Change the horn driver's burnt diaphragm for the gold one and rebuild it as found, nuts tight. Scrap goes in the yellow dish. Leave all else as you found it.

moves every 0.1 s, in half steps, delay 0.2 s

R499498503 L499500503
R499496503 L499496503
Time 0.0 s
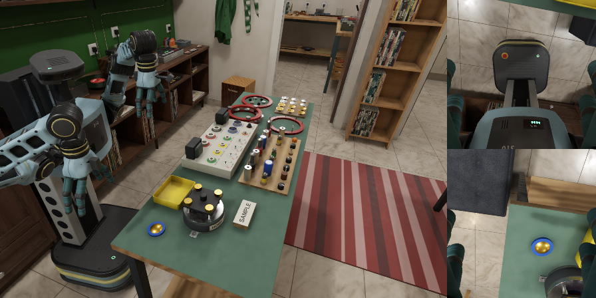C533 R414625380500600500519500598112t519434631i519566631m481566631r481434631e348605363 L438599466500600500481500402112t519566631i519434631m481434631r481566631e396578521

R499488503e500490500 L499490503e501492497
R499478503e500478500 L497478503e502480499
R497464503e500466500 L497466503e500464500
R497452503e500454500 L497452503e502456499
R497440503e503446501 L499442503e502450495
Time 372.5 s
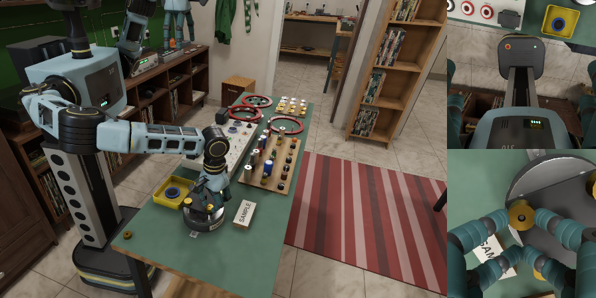C533 R497643392500600500424500565017t519484630i519517631m481505627r481495627e424572376 L467542464500600500482500402112t519566631i519434631m481434631r481566631e425520519

R506498494497574499500t500515494i500476489m500486493r500514493
R508498487500618500500t500514495i500477490m500487494r500513494
R508498480500646500500i500478491m500488494r500512494
R503498478500654500500t500513496i500480492m500490495r500510495
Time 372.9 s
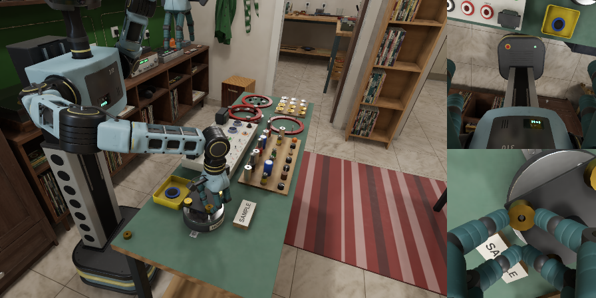C533 R498643391500600500448500586018t519484630i519517631m481506627r481495627e424572376 L467542464500600500482500402112t519566631i519434631m481434631r481566631e425520519

R498498477500658500500t500512496i500481492m500491495r500509495e503494503
R492498477499658498500t500506498i500490497m500495498r500505498e497488497
R488498479499658498500t500500499i500499500m500499500r500501500
R490498489500604500500t500498500i500502500m500502500r500498500
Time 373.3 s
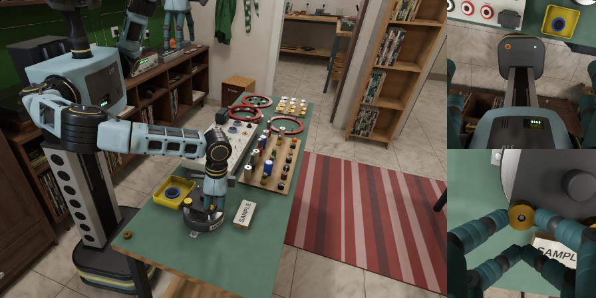C533 R498643387500600500533500594018t518483630i519518631m481506628r481494628e424572376 L467542464500600500482500402112t519566631i519434631m481434631r481566631e425520519

R498498501500510500500t500496500i500504500m500504500r500496500
R505498513498420501500t500495500i500506500m500510501r500490501
R508498523498366501500t500494500m500512502r500488502
R505498526498348501500t500498500i500502500m500511502r500489502
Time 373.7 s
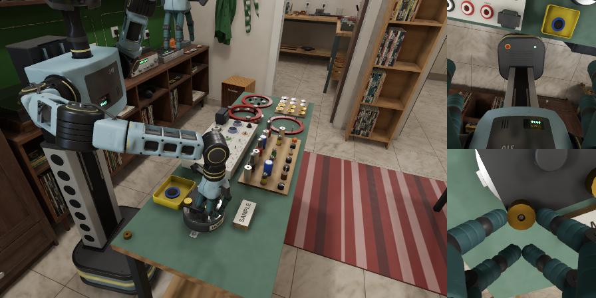C533 R498643386500600500557500582027t518479630i519521631m481510628r481490628e424571376 L467542464500600500482500402112t519566631i519434631m481434631r481566631e425520519

R499498528500344500500m500508502r500492502
R493498528500342500500t500504501i500495500m500498502r500502502
R488498525500342500500m500497501r500503501
R488498521500368500500t500504500i500495500m500496500r500504500
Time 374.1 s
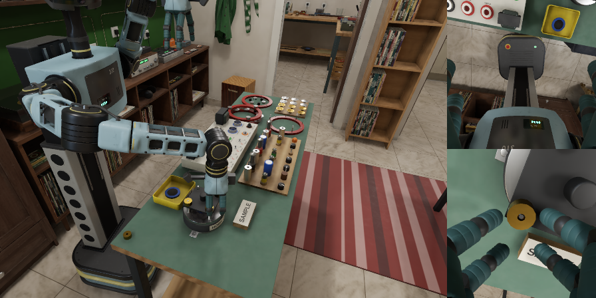C533 R499643390500600500474500597030t518477631i519523631m481520631r481480631e424572377 L467542464500600500482500402112t519566631i519434631m481434631r481566631e425520519

R489498512500416500500t500505500i500495500m500497500r500503500
Rt500504499i500494498m500494498r500506498
Rt500511495i500481492m500482492r500518492
Rt500519491i500470485m500472485r500528485
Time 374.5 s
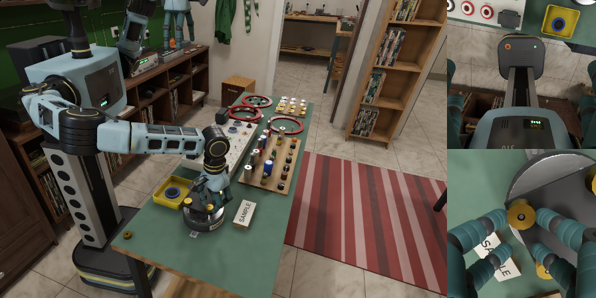C533 R497643392500600500425500566021t518482631i519519631m481515631r481485631e424573375 L467542464500600500482500402112t519566631i519434631m481434631r481566631e425520519

Rt500517492i500472486m500478488r500522488
R498496501500508500500t500516494i500473488m500485492r500516492
R503496497500550500500t500515494i500475488m500486493r500514493e508494510
R507496489500598500500t500514495i500476489
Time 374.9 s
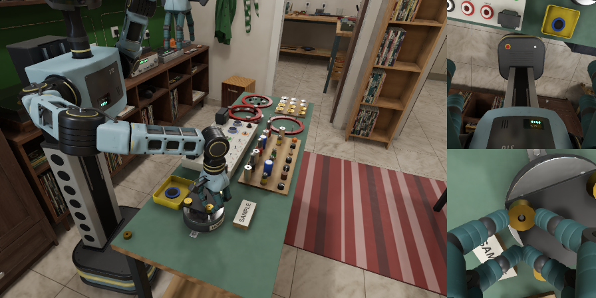C533 R497644392500600500425500566017t518484630i519517631m481505627r481495627e424573375 L467542464500600500482500402112t519566631i519434631m481434631r481566631e425520519

R509496482500636500500i500477490m500487494r500512494
R505498479498652501500t500513495i500478490m500488494
R500498477498656501500i500479491m500489495r500511495
R496498478498656501500t500509497i500484494m500492496r500508496
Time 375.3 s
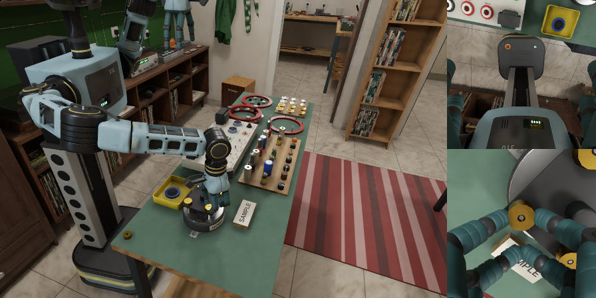C533 R499644389500600500478500598018t518483630i519517631m481506627r481494627e424572377 L467542464500600500482500402112t519566631i519434631m481434631r481566631e425520519

R490496478499658498500t500503499i500495498m500497499r500503499
R487496481499642498500t500499500i500501500m500501500r500499500e494486494
R494498494500560500500t500497500i500503500m500503500r500497500e498494501
R501498508500462500500t500495500i500505500m500505500r500495500e507500508
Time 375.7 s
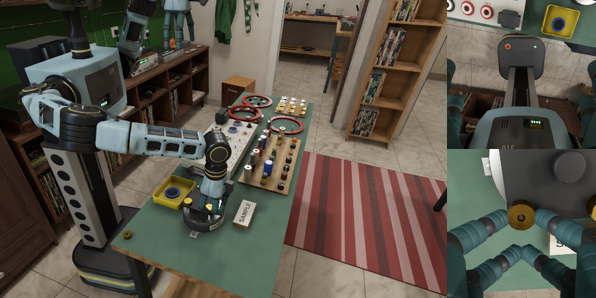C533 R498644385500600500561500579020t518482630i519519631m481507628r481493628e423571375 L467542464500600500482500402112t519566631i519434631m481434631r481566631e425520519

R507498519500386500500t500494500i500505500m500511502r500489502
R507498525500354500500t500497500i500503500m500512502r500488502
R503498527498346501500i500501500m500510502r500490502
R497498529500342500500t501504501i500495500m500500502r500500502
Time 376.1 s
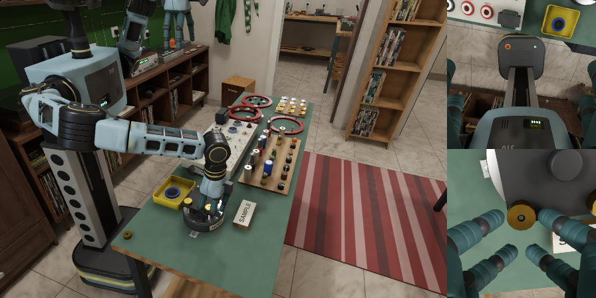C533 R498643387500600500529500596031t518476630i519524631m481516629r481484629e424571376 L467542464500600500482500402112t519566631i519434631m481434631r481566631e425520519

R490498527500342500500m500498501r500502501
R485498524500350500500t500504501i500495500m500497501r500503501
R487498517500392500500t500505500i500495500m500498500r500502500
R493498509500440500500t500508497i500489496m500490496r500511496
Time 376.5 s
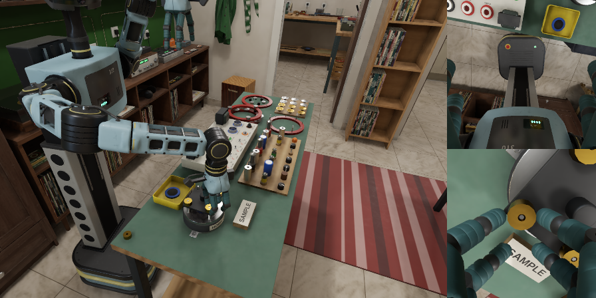C533 R498643391500600500444500583024t519480631i519520631m481517631r481483631e424573376 L467542464500600500482500402112t519566631i519434631m481434631r481566631e425520519

Rt500516493i500476489m500477489r500523489
Rt500520491i500470484m500472485r500528485
Rt500516493i500473487m500482491r500517491
Rt500512496i500480492m500491496r500509496
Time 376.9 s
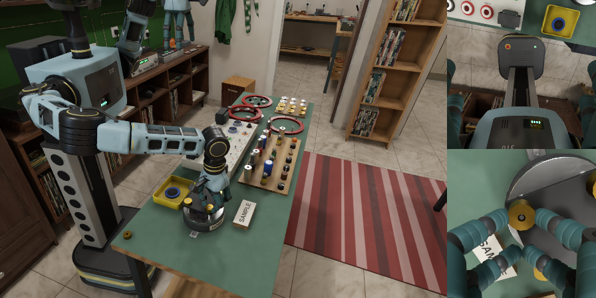C533 R497644392500600500424500565018t519484630i519517631m481506627r481495627e424573376 L467542464500600500482500402112t519566631i519434631m481434631r481566631e425520519

R502496499499526498500t500505499i500490497m500500501r500500501
R506498492497574499500m500501501r500500501
R508498487498618501500t500505499i500490497r500500501e509494514
R508498480500646500500e506492511
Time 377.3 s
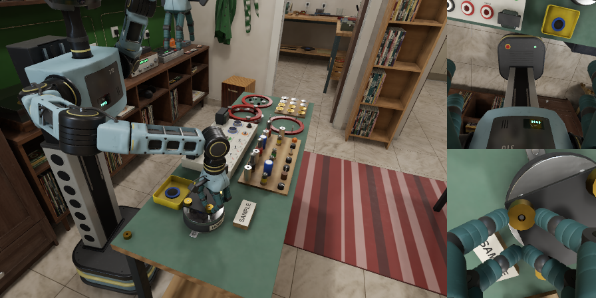C533 R498643392500600500433500575019t519483631i519518631m481507628r481493628e424573376 L467542464500600500482500402112t519566631i519434631m481434631r481566631e425520519

R503498478500654500500r500501499
R498498475500658500500t500506498
R492498477500658500500t500503499i500495499r500501500
R486498479500658500500t501500500i500501500m500499500r500500501
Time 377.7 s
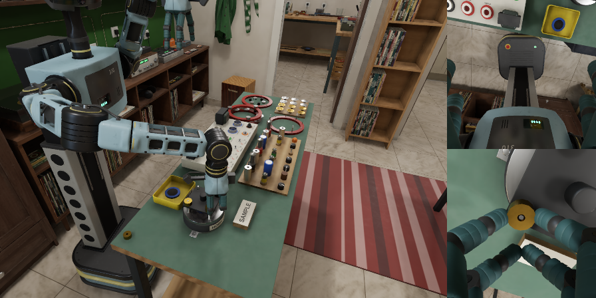C533 R499644388500600500511500599020t519482631i519518631m481507628r481493628e425572377 L467542464500600500482500402112t519566631i519434631m481434631r481566631e425520519

R490498489499604498500t500498500i500502500m500502500r500498501
R498498501500510500500t500496500i500504500m500505500r500495500
R505498513498420501500t500494500i500506500m500511501r500489501
R506498523498366501500m500512502r500488501
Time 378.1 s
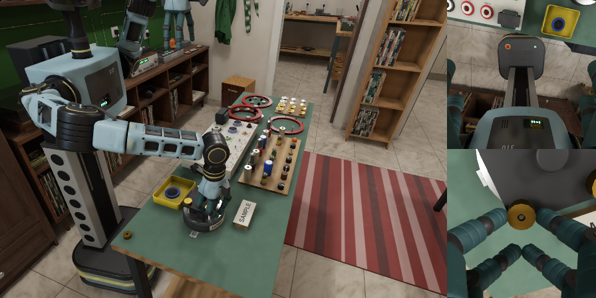C533 R498643385500600500568500574025t519480631i519521631m481509628r481491629e423571375 L467542464500600500482500402112t519566631i519434631m481434631r481566631e425520519

R505498528500348500500t500499500i500501500m500510502r500490502
R499498528500344500500r500494501e507502508
R495498527500342500500t500506500i500494500m500498501r500503501
R488498525500342500500
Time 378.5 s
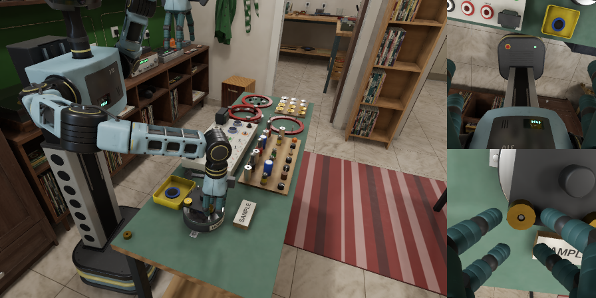C533 R499644389500600500496500600032t519476631i519524631m481521630r481479631e425572377 L467542464500600500482500402112t519566631i519434631m481434631r481566631e425520519

R486498520500368500500t500506500i500494500
R489498512500416500500t500503499i500495499m500496499r500504499
R494498506t500511496i500484494m500486495r500515494
Rt500517492i500474488m500477489r500524488
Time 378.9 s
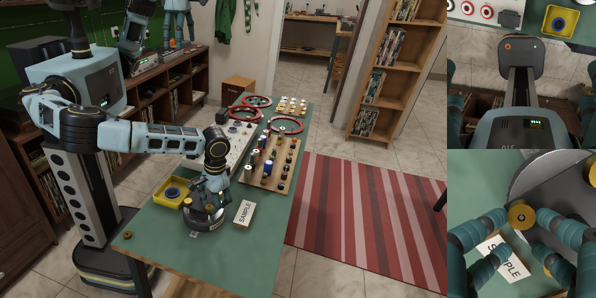C533 R497643392500600500428500569022t519481632i519519632m481517631r481484631e424572376 L467542464500600500482500402112t519566631i519434631m481434631r481566631e425520519

Rt500517493i500473487m500479489r500521489
Ri500474488m500487493r500513493
R499496503500508500500t500514495i500476490m500489495r500510495
R503496497500550500500i500477490m500490496r500509496
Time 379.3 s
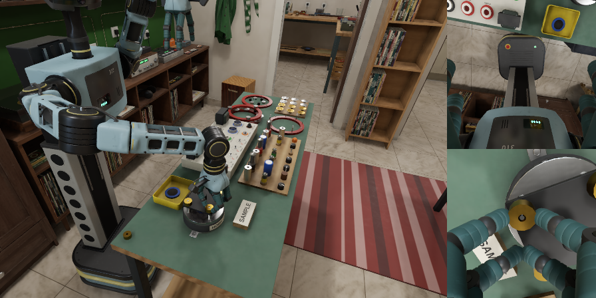C533 R497644392500600500424500565018t519484630i519518631m481506627r481495626e424572376 L467542464500600500482500402112t519566631i519434631m481434631r481566631e425520519

R507498489500598500500t500513495i500478491
R509498482498636501500i500479491m500491496r500508496
R505498479498652501500t500512496i500480492m500493497r500508497
R501498478498656501500i500481492r500507497
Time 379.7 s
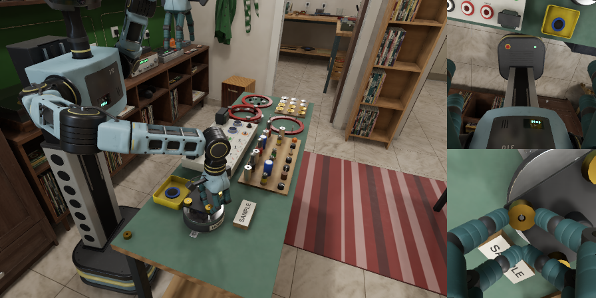C533 R498644390500600500457499591018t519483630i519518631m481506627r481495627e424573376 L467542464500600500482500402112t519566631i519434631m481434631r481566631e425520519

R494496477499658498500t500509497i500486495m500495498r500505498e499490498
R490496478499658498500t500503499i500495499m500498499r500502499e494486496
R488496483499642498500t500499500i500501500m500501500r500499500
R494498494500558500500t500497500i500503500m500503500r500497500
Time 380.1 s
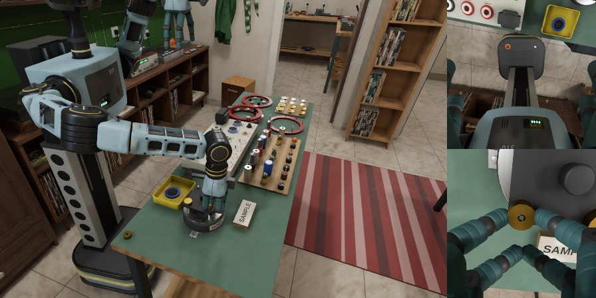C533 R498644386500600500543500590020t519483631i519518631m481507628r481494628e424571376 L467542464500600500482500402112t519566631i519434631m481434631r481566631e425520519

R501498508500462500500t500496500i500505500m500505500r500495500
R507498519500386500500t500495500i500505500m500510502r500489502
R507498525498354501500t500497500i500502499m500511502r500488502
R503498527498346501500m500510502r500489502
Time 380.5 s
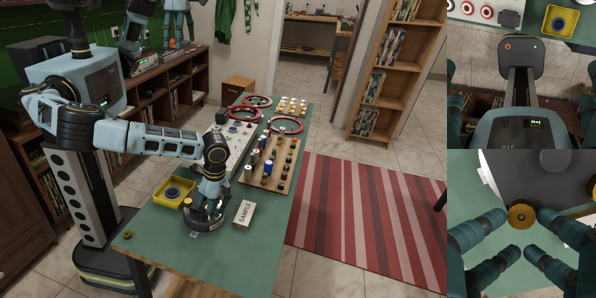C533 R498643386500600500548500588029t519478631i519523631m481512628r481489628e424571376 L467542464500600500482500402112t519566631i519434631m481434631r481566631e425520519

R497498527500344500500t500504500i500495500m500500502r500500502
R490498527500342500500m500498501r500501501
R485498524500350500500t500504500m500497501r500502501
R489498517500392500500t500504500i500495500m500498500r500502500
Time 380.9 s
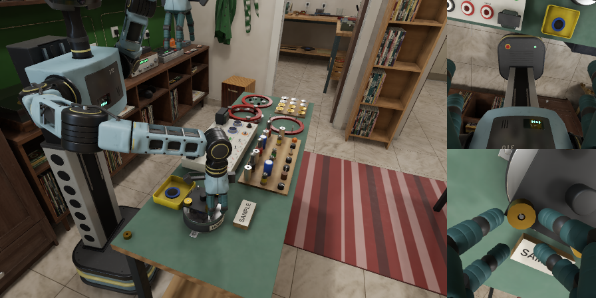C533 R498643390500600500463500593025t519479631i519520631m481518631r481482631e424573376 L467542464500600500482500402112t519566631i519434631m481434631r481566631e425520519

R493498509500440500500t500504499i500492498m500493498r500507498
Rt500515494i500476489m500477489r500523490
Rt500524488i500463478m500466479r500533480
Rt500522490i500465480m500474484r500526484
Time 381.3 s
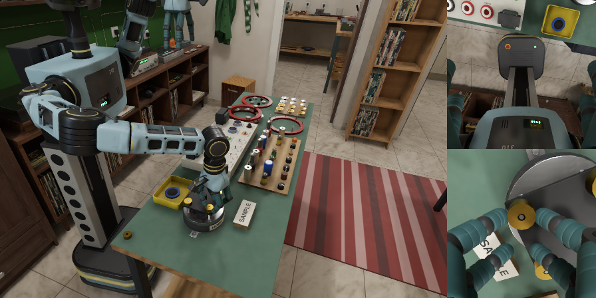C533 R497643392500600500425500566020t519482630i519518631m481509628r481490628e424573376 L467542464500600500482500402112t519566631i519434631m481434631r481566631e425520519

Rt500520492i500468483m500481489r500519489
R502498499500526500500t500517493i500471485m500484491r500516491e507496508
R506498492500574500500t500516493i500472486m500485492r500515492
R507498485500620500500t500515494i500474488m500487493r500513493
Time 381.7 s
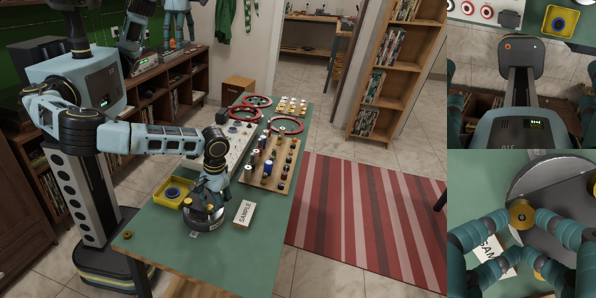C533 R497644392500600500426500567018t519484630i519517631m481505627r481494627e424573376 L467542464500600500482500402112t519566631i519434631m481434631r481566631e425520519

R508498480498646501500t499514495i500475489m500488494r500512494
R503498478498654501500i500476489
R498498477498656501500t500513495i500476490m500489495r500511495
R492498477499658498500t500507498i500488496m500494498r500506498e497490497
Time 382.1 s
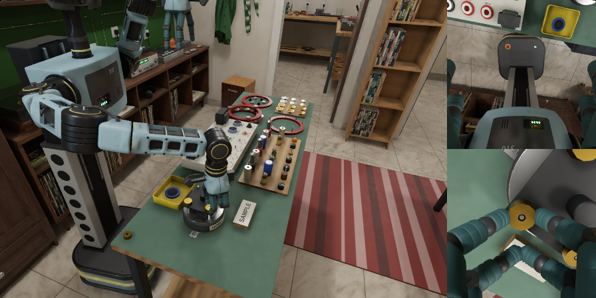C533 R499644389499600500489500599018t518483630i519518631m481505627r481494627e425572377 L467542464500600500482500402112t519566631i519434631m481434631r481566631e425520519

R486498479499658498500t501500500i500501500m500500499r500500499
R490496489499604498500t500498500i500502500m500502500r500498500
R496498501500510500500t500496500i500504500m500504500r500496500
R505498513500420500500t500496500i500504500m500504500r500496500
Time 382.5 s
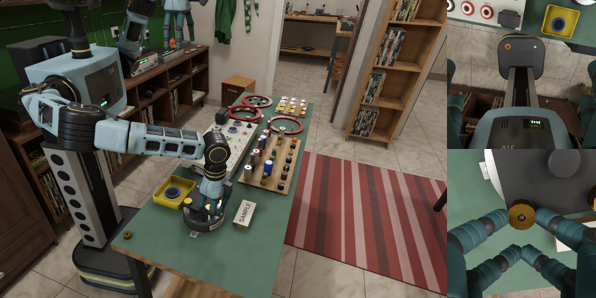C533 R498643385500600500567500574022t519481631i519520631m481507627r481492627e423571375 L467542464500600500482500402112t519566631i519434631m481434631r481566631e425520519

R508498523500366500500
R505498526500348500500t500499500i500501500m500509502r500492502
R499498528498344501500m500510503r500490503
R493498528498342501500t500504500i500494499m500504503r500497503
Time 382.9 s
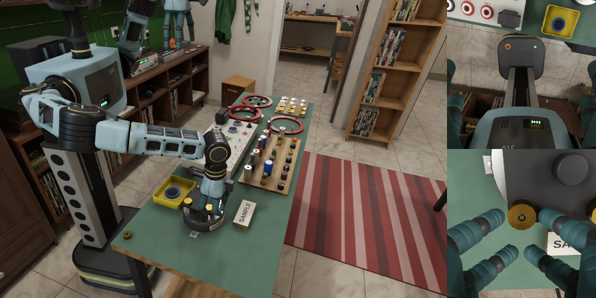C533 R499643388500600500518500598029t519478631i519523631m481512628r481488628e424572376 L467542464500600500482500402112t519566631i519434631m481434631r481566631e425520519

R488498525498342501500i500494500r500500502
R488498521500368500500t500504500
R489498512500416500500t500504500i500496500
Rt500509497i500485494m500487495r500514495
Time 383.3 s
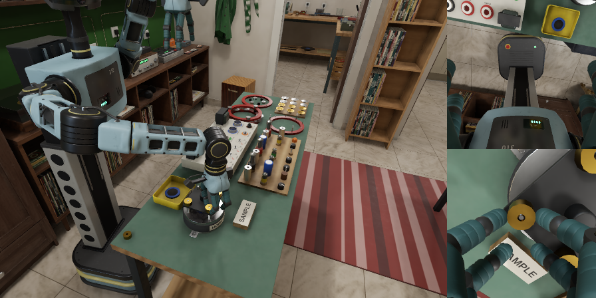C533 R498643391500600500436500577022t519481631i519519631m481516631r481484631e424573376 L467542464500600500482500402112t519566631i519434631m481434631r481566631e425520519

Rt500518492i500471485m500473486r500527486
Rt500522489i500466480m500470482r500530481
Rt500517492i500472485m500484490r500516490
R498498501500508500500t500515494i500474488m500487493r500513493e505492507
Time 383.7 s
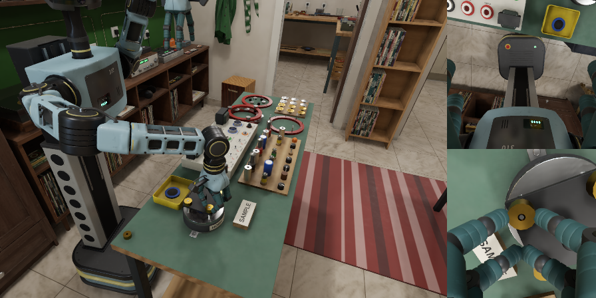C533 R497644392500600500424500565018t519483630i519517631m481505627r481495627e424573375 L467542464500600500482500402112t519566631i519434631m481434631r481566631e425520519

R502498495500550500500t500514494i500476488m500488493r500512493e508494510
R507498489500598500500
R509498482500636500500t500509497i500483493m500495498r500505497
R505498479500652500500t500510497i500482493m500494497r500507497
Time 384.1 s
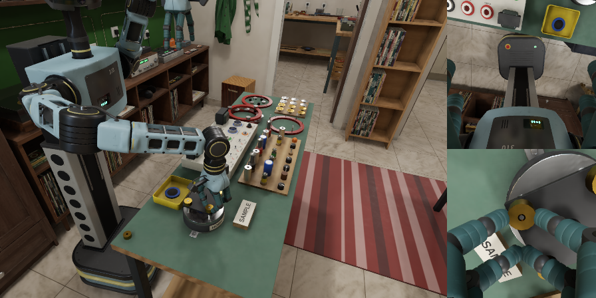C533 R498644391500600500440500580018t519483630i519517630m481506627r481495627e424572376 L467542464500600500482500402112t519566631i519434631m481434631r481566631e425520519

R500498477500656500500t500512495i500479491m500491495r500510495
R494496477499658498500t500510496i500483493m500492496r500509496
R490496478497658499500t500503499i500494498m500497499r500503499
R488498483498640501500t500499500i500501500m500501500r500499500
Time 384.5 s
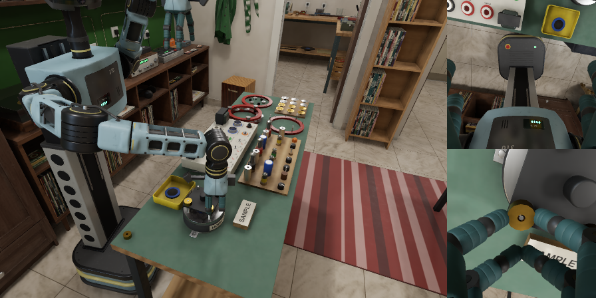C533 R499644387500600500522500598019t518483630i519518631m481506627r481494627e424572376 L467542464500600500482500402112t519566631i519434631m481434631r481566631e425520519

R494498494500558500500t500497500i500503500m500503500r500497500e501494502
R501498508500462500500t500496500i500504500m500504500r500496500
R507498519500388500500
R507498525500354500500t500499500m500508501r500492501
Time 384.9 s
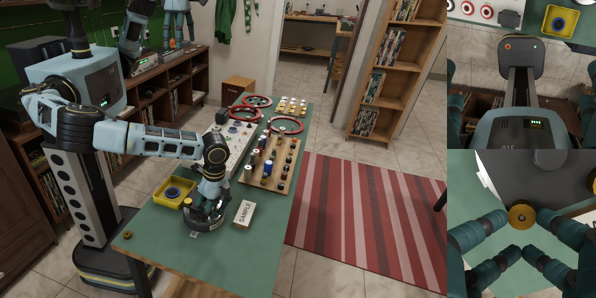C533 R498644385500600500563500577025t518480630i519520631m481508627r481491628e423571376 L467542464500600500482500402112t519566631i519434631m481434631r481566631e425520519

R503498527500344500500m500510502r500490502
R497498527500342500500t500503501i500496500m500504503r500496503
R490498527500342500500m500501503
R487498524500352500500t500503501m500499502
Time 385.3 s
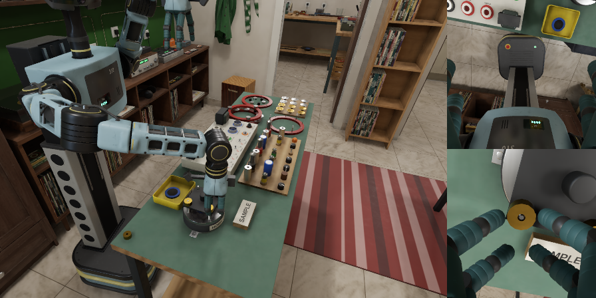C533 R499644389500600500484500599027t518479630i519522631m481517629r481483629e425572377 L467542464500600500482500402112t519566631i519434631m481434631r481566631e425520519

R489498517500392500500i500500501m500502501r500499501
R493498509500440500500t500510496i500485494m500486494r500514494
R495498504t500519491i500471485m500472485r500528485
Rt500521489i500467482m500470482r500530482
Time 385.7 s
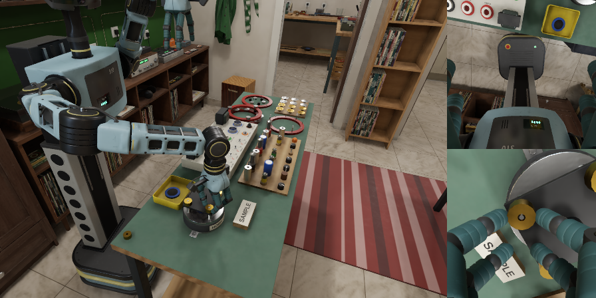C533 R497644392500600500426500567020t518482631i519518631m481514630r481486630e424573376 L467542464500600500482500402112t519566631i519434631m481434631r481566631e425520519

Rt500518492i500471485m500482490r500518490
Ri500472486m500483491r500517491
R500496500500526500500t500516493i500473487m500485492r500515492
R504496494498574501500t500515494i500474488m500486492r500514492e508494512
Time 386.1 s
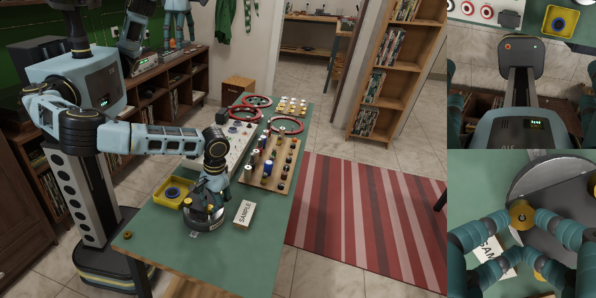C533 R497644392500600500424500565017t518484630i519517630m481506627r481495627e424573375 L467542464500600500482500402112t519566631i519434631m481434631r481566631e424520519

R508496487498620501500i500476489m500487493r500513493
R508496480497646499500t500514495i500477490m500487494r500512494
R503496478499654498500m500488494
R498496477499656498500t501513495i500478490m500489494r500511494
